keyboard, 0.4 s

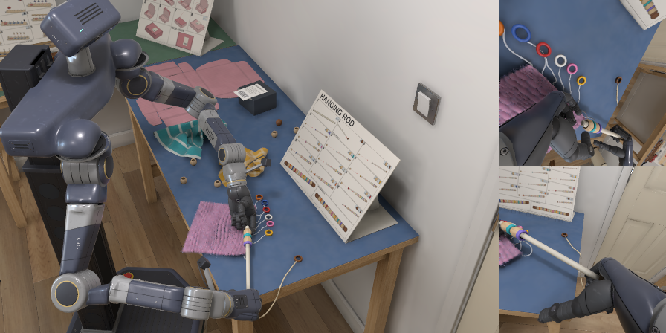R -38 1176 862, -1 90 43, 98 -6 16, 36, tips 60 -13 115, 21 42 62, 5 33 87, -10 37 59, -15 24 69. L -34 1110 1080, -1 9 -100, -27 -96 -8, 20, tips 16 -22 107, 17 -71 108, 6 -44 74, -10 -40 66, -21 -39 60. Base. Camera 1953, -1 63 78, 100 2 0

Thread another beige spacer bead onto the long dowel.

R> w1 x1 L> d19 r2 w20 i11 e2 l2
